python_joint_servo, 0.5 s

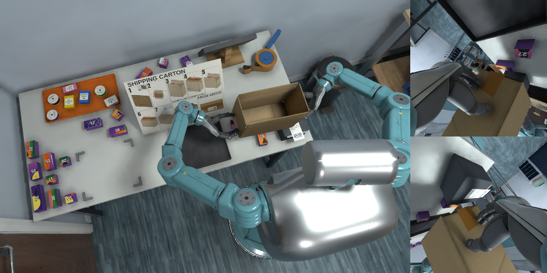R joints 66 42 -81 72 145 -88 138, 421 -120 976, -2 100 0, -87 -2 -50, 52, tips 16 14 124, 21 80 125, 4 81 125. L joints 64 47 -79 72 144 -90 137, 419 156 976, 2 -100 -1, 87 1 50, 52, tips 15 -13 125, 21 -80 125, 4 -80 125. Torso joints 350. Base. Camera 15 376 2226, 29 -7 -96, -26 -97 -1
right.servo_j([1.152, 0.739, -1.419, 1.253, 2.525, -1.539, 2.402])
right.gripper.move(0.052)
right.move_thumb(0.016, 0.014, 0.124)
right.move_index(0.021, 0.080, 0.125)
right.move_middle(0.004, 0.081, 0.125)
left.servo_j([1.122, 0.817, -1.381, 1.260, 2.521, -1.576, 2.384])
left.gripper.move(0.052)
left.move_thumb(0.015, -0.013, 0.125)
left.move_index(0.021, -0.080, 0.125)
left.move_middle(0.004, -0.080, 0.125)
torso.move(0.350)
base.move(0.000, 0.000, 0.000)

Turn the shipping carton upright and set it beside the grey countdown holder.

right.servo_j([1.151, 0.735, -1.418, 1.264, 2.529, -1.524, 2.408])
right.gripper.move(0.051)
right.move_thumb(0.016, 0.014, 0.125)
right.move_index(0.020, 0.080, 0.125)
right.move_middle(0.004, 0.080, 0.127)
left.servo_j([1.122, 0.813, -1.380, 1.274, 2.523, -1.563, 2.390])
left.gripper.move(0.057)
left.move_thumb(0.016, -0.011, 0.125)
left.move_index(0.022, -0.080, 0.125)
left.move_middle(0.004, -0.085, 0.126)
base.move(-0.002, 0.016, -0.002)
